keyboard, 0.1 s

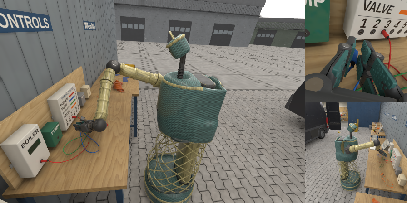R -512 660 802, -86 36 36, 39 0 92, 13. Base. Camera 753, 3 47 88, 100 -6 0

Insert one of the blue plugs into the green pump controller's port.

> d6 r5 s9 q4 x13
